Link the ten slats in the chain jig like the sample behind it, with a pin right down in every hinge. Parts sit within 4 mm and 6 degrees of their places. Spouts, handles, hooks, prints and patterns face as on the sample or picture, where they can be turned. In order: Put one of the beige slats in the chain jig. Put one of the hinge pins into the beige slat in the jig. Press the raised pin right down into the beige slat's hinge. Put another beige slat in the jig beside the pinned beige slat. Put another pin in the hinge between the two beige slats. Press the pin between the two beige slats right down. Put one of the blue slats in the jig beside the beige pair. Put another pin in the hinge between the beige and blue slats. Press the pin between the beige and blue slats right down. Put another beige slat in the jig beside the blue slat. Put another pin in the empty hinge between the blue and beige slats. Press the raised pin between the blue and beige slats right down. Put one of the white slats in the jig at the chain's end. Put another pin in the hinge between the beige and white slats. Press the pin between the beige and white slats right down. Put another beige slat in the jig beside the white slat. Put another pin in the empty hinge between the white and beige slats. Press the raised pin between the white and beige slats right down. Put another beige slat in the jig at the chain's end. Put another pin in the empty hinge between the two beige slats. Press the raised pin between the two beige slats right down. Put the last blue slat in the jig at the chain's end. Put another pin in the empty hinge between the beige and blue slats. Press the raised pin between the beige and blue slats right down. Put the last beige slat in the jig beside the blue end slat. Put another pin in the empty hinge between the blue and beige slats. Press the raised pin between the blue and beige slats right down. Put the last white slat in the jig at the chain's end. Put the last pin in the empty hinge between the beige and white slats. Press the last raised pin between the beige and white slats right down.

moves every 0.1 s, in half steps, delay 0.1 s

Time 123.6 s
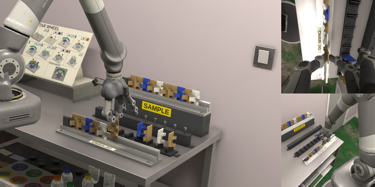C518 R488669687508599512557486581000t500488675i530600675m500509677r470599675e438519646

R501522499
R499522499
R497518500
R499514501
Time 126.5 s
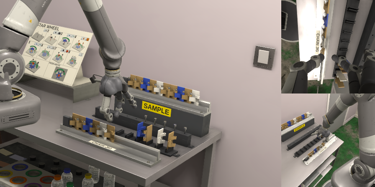C518 R488665694505599512543486589024t500475675i530616665m500522678r470616664e439520647

R559504576497438500500i500507494
R561502580497434500500r500503497
R561502580499436499500t500500501
R561504580499436499500
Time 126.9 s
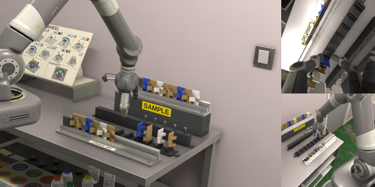C518 R501665711499599510497490599025t500475675i530624658m500523678r470623658e452531653

R561502580499436499500r500504497
R561502580499436499500
R558504578500438497500r500503497
R548516565500448497500
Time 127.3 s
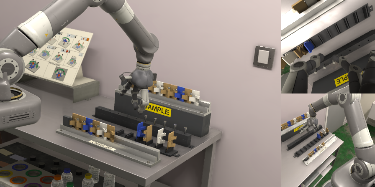C518 R514666729495600507450491586025t500475676i530624657m500523678r470625657e464548661

R534528547500462497500
R519540526500480497500
R510546510500492497500
R503536503
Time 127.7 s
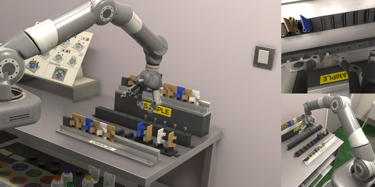C518 R520673738494600504431493572025t500475676i530624657m500523678r470625657e468560667

R501520501
R500508500
hold
hold
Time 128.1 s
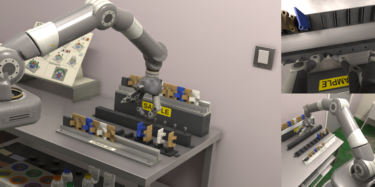C518 R521677738495600505430493572025t500475676i530624657m500523678r470625657e469561668

hold
hold
R499500501503500500500t500506500m500495500
hold
R499502499t500506500m500495500
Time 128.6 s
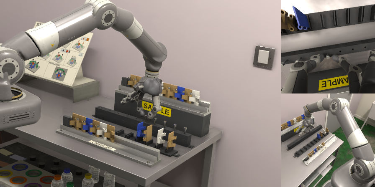C518 R520678738495600506430492571018t500478676i530624657m500520678r470625657e469561667

Rt500506500m500495500
R500502500t500506500m500495500
Rt500506500m500495500
Rt500501500m500499500
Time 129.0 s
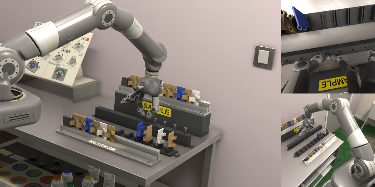C518 R520678738495600506431492571009t500484677i530624657m500516679r470625657e469561667

R500498500t500504498i500499501m500493497r500498502
R500492500t500507496i500496504m500488494r500493506
R500482500t500510495i500492507m500484493r500493506
R500462500i500492507r500492506
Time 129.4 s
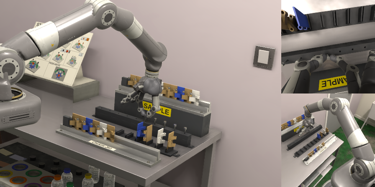C518 R520676738495600506431492571007t500484676i530621660m500514678r470620661e469560667

R497442497i500492506r500492506
R488430484i500491506r500492506
R472432468500502500500i500493505r500492505
R453452445500506500500i500492505r500492505
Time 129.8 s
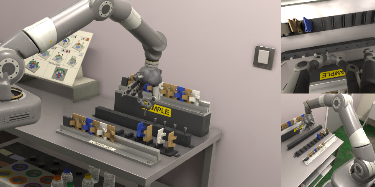C518 R517662735495600507431492572006t500485675i530611668m500514678r470611668e465549662

R435476427499506501500i500492505r500492505
R427492418499506501500r500492505
R425496416499506501500i500495503r500492505
R425498416499508501500
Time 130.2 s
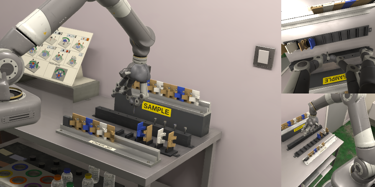C518 R502659717496600507434492575006t500485675i530603673m500514678r470601674e455532650

R425498416499508501500
R425498416500506503500
R428498419500506503500
R441504429
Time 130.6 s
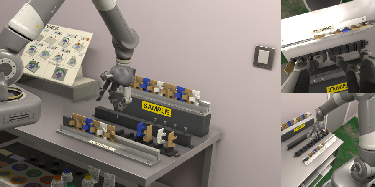C518 R486659699496600507439492579006t500485675i530601674m500514678r470598675e444520640

R456510445497502503500
R475510466
R488508481
R495504491
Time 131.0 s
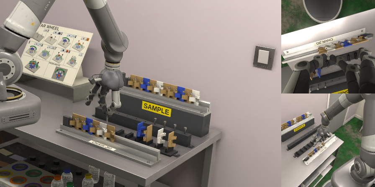C518 R479661690495600507440492579006t500485675i530601674m500514678r470598675e440517636

hold
hold
hold
hold
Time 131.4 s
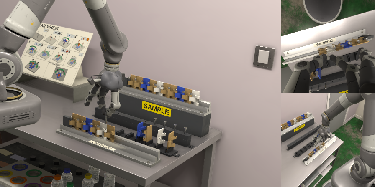C518 R479661690495600506439492579006t500485675i530601674m500514678r470598675e440517636

R500506500503500500500
R501512499506500500500
R500518497
R499522499
R500520500
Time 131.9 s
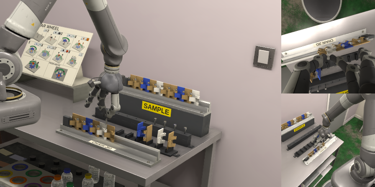C518 R479664690495599509439490579006t500485675i530601674m500514678r470598675e443519636

R501516501
R500512500
R500510500
R500508500
